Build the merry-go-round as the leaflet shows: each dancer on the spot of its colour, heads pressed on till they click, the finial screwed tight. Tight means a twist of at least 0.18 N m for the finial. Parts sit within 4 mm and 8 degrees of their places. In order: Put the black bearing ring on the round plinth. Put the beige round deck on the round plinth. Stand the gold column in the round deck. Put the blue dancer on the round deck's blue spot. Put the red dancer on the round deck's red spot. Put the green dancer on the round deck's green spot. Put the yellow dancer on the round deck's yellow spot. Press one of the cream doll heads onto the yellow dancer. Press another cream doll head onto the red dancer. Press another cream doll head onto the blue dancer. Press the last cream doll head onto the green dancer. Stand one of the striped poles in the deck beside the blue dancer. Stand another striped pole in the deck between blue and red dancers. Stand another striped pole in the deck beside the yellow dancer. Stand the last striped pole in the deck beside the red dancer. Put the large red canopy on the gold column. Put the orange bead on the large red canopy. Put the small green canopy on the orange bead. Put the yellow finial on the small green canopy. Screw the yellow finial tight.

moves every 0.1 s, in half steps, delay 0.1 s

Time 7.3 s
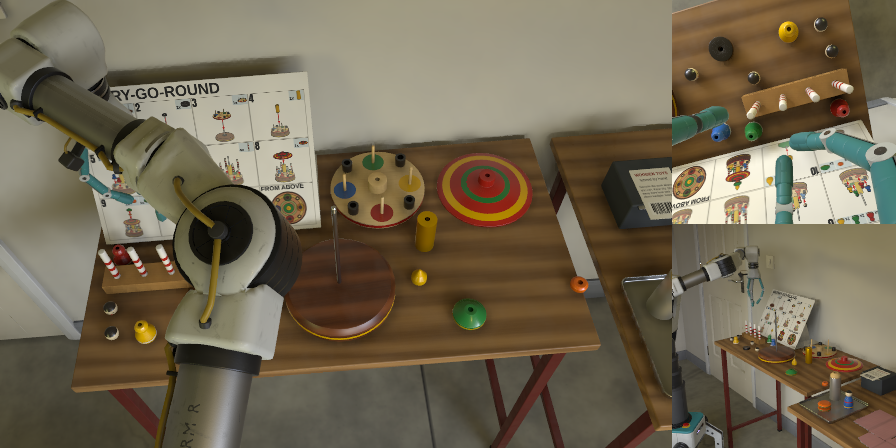C554 R416685400500600500424500565042t500440699i510506700m490506700e475617329

hold
hold
hold
R500496496
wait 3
R498498497
R498504497e506536510
R499518498e511560514
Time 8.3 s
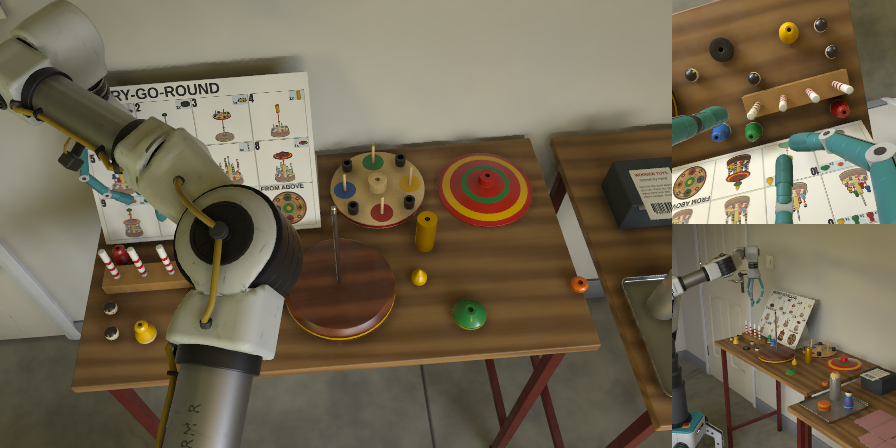C554 R416684400500600500424500565042t500440699i510506700m490506700e476617329

R499534498e514576519
R500538500e512568516
Re507548512
R498508497
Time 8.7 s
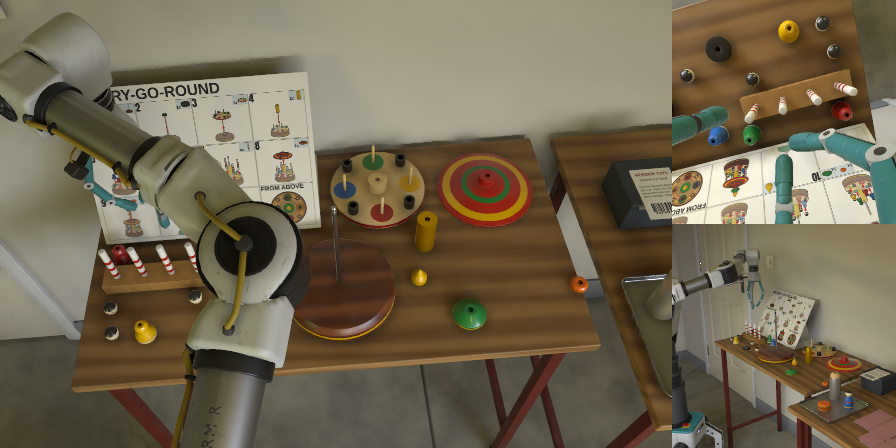C554 R416689400500600500424500565042t500440699i510506700m490506700e478626332

hold
hold
hold
hold
B500499503
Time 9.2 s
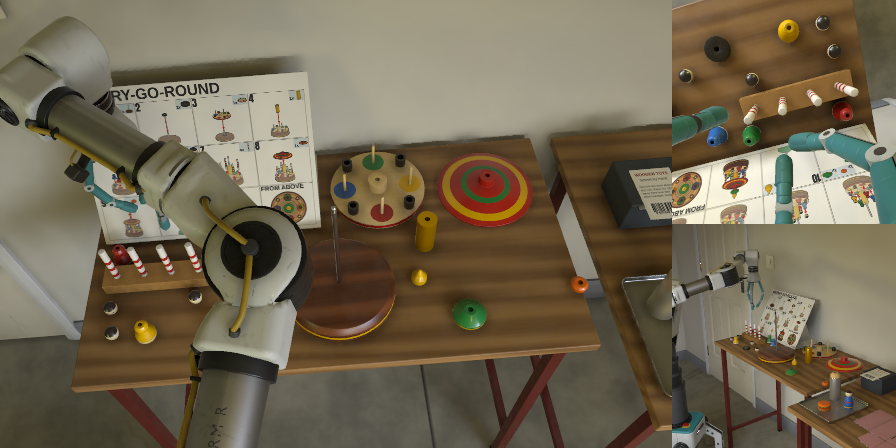C554 R416690400500600500424500565042t500440699i510506700m490506700e478629332

B501495511
B501490522
B502486533
B503482543
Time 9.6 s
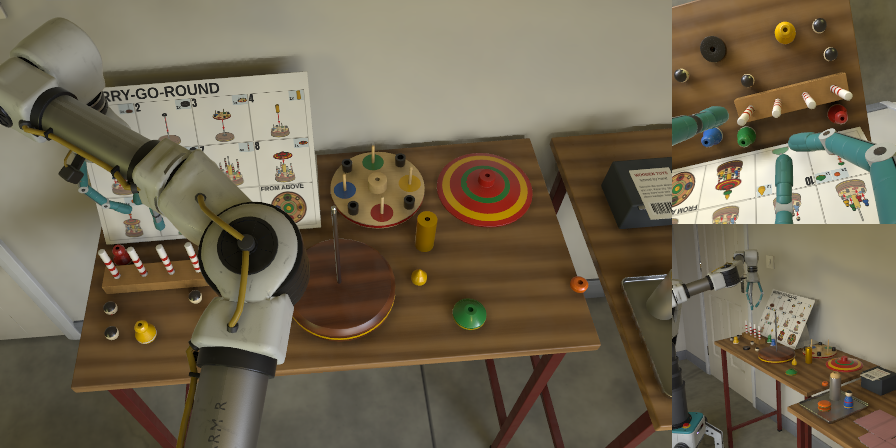C554 R413690399500600500422500562042t500440699i510506700m490506700e477629333

B504478552
B504475559
B505473566
B506470572
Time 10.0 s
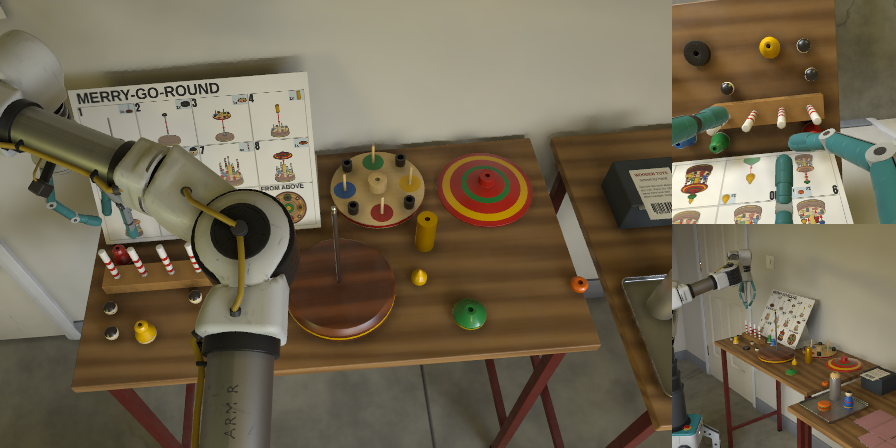C554 R401690393500600500414500550042t500440699i510506700m490506700e475629338

B506468577
B507467579
B507467580
B507467581
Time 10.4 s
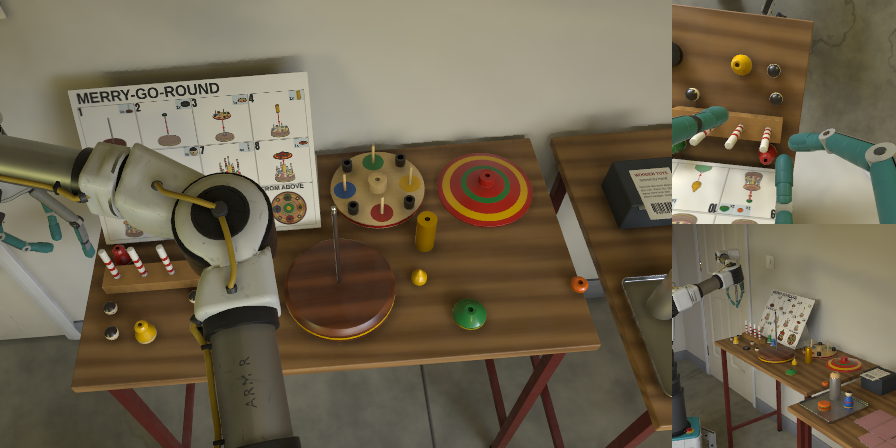C554 R384690381500600500404500530042t500440699i510506700m490506700e468629344

B506467579
B506468576
B506470572
R502498499 B506473566
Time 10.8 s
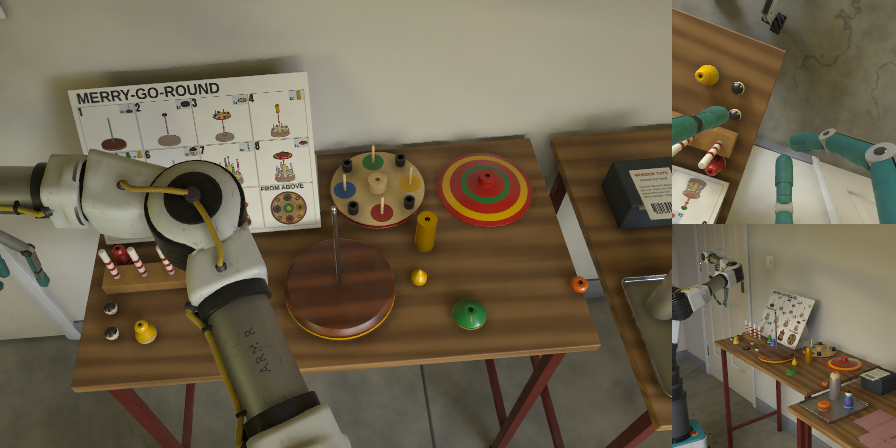C554 R370690364500600500400500506042t500440699i510506700m490506700e460629348

B505476559
B503479551
B502482542
B502486532
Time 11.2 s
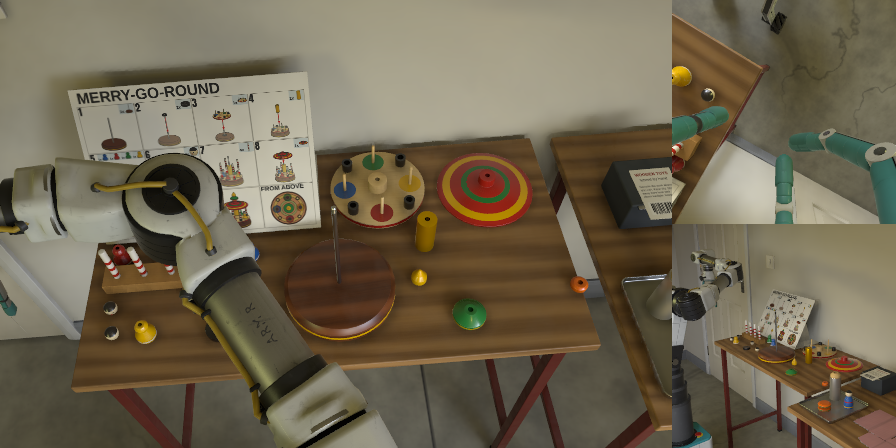C554 R363690350500600500401500488042t500440699i510506700m490506700e454629350

B502491522
B501495511
hold
hold
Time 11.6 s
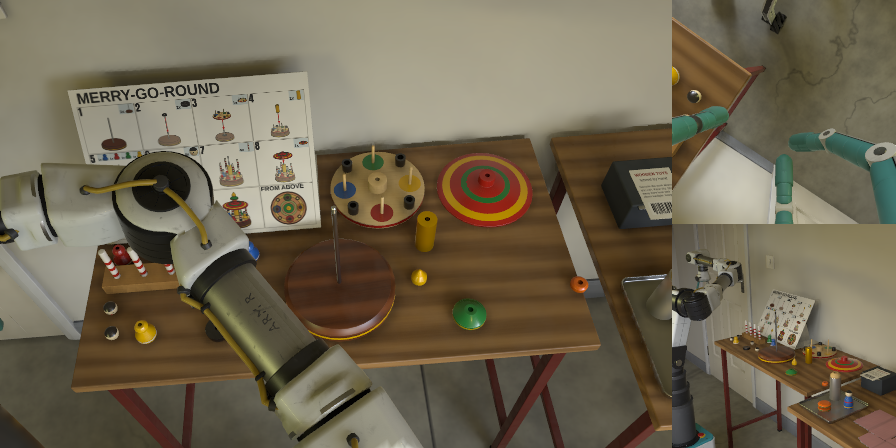C554 R360690345500600500402500481042t500440699i510506700m490506700e451629350

hold
hold
hold
R502496499
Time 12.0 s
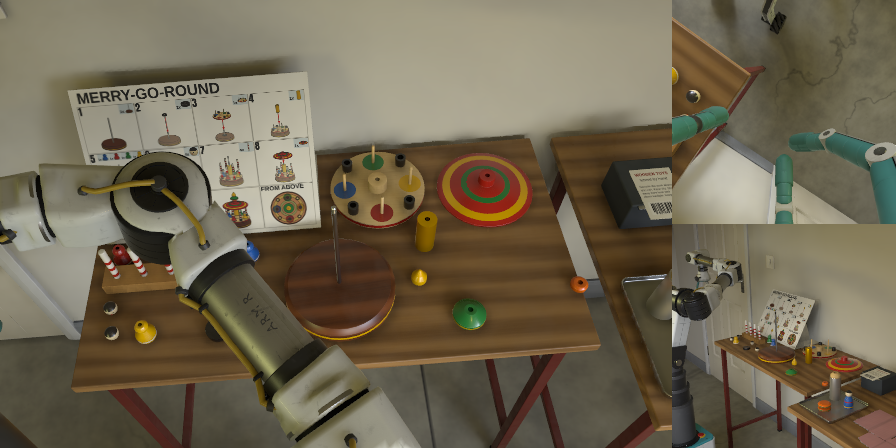C554 R360690344500600500402500481042t500440699i510506700m490506700e452629351

R510488501500502500500
R525478506503506501500
R555480518504510500500
R584488530506514499500
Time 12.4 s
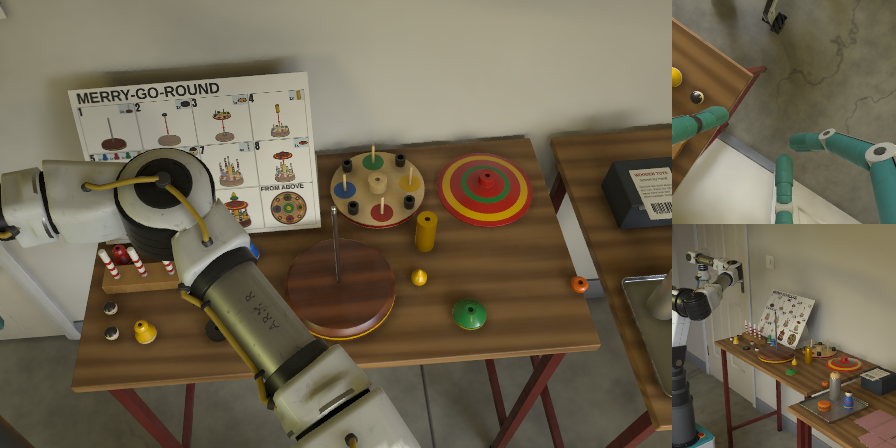C554 R362688345500600500402500483042t500440699i510506700m490506700e453628351

R612504541506516499500e602494567
R627518546507518500500e618498570
R634530549507520500500
R635540548508522498500
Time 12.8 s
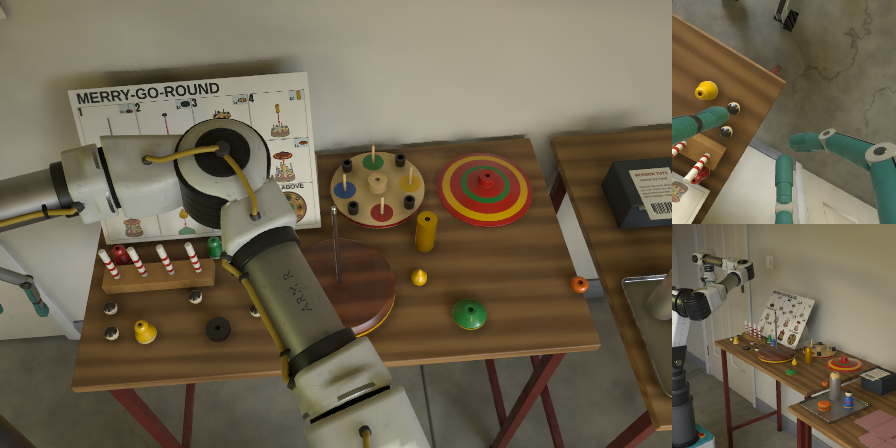C554 R379689352500600504400500491042t500440699i510506700m490506700e467627360

R633548548508522498500
R630554547507522496500
R626562545507522496500e616524537
R623568544507520496500e615528530
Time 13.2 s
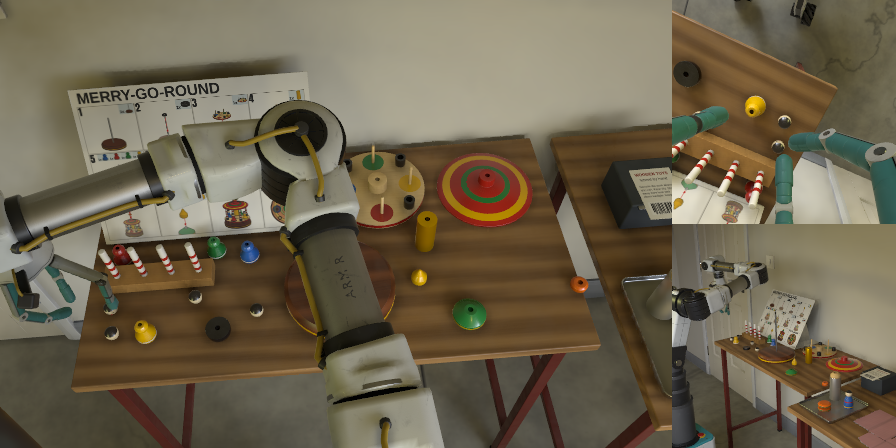C554 R400697360501600509400501503042t500440699i510506700m490506700e487629369

R619576542508520498500e611530524
R614582540508520498500
R607590537507522496500
R599598535507522496500
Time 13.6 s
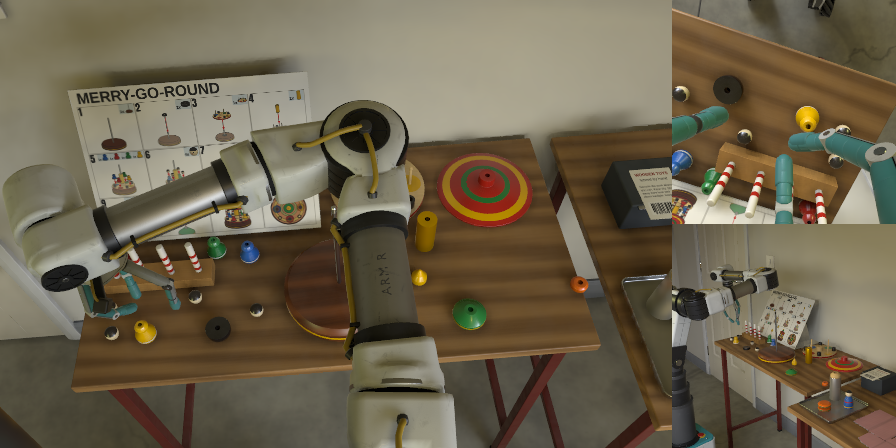C554 R419709367503599512401502514042t500440699i510506700m490506700e505634373

R584606530507520496500
R569610524507520496500
R543598513507516496500
R525578506505512497500
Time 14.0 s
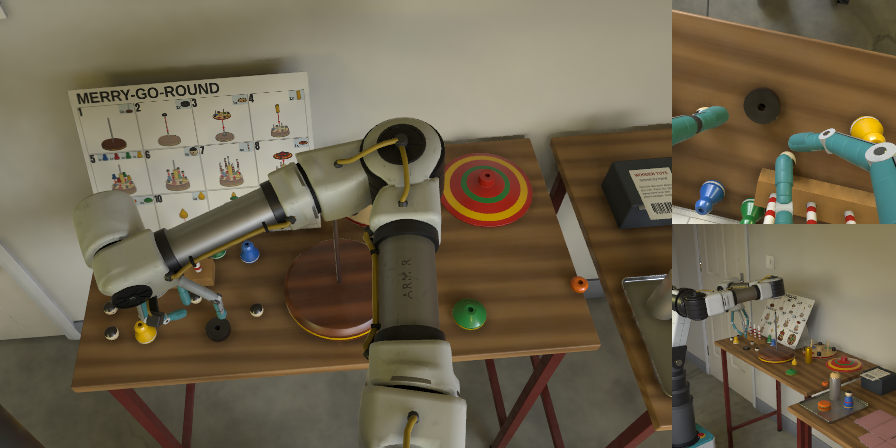C554 R432726372507599515403503526042t500440699i510506700m490506700e516642375

R510548501
hold
hold
hold
